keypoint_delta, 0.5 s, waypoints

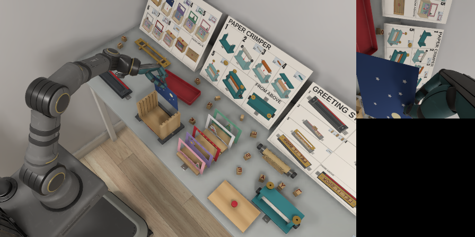R -47 860 682, 60 58 -55, 73 -11 67, 0, tips 13 33 105, 14 44 106, 5 37 60. Base. Camera 1079, 1 85 53, 100 -1 0

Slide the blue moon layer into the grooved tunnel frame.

R500506500499497496499499497t501504499i501496499m500500500 B500500500
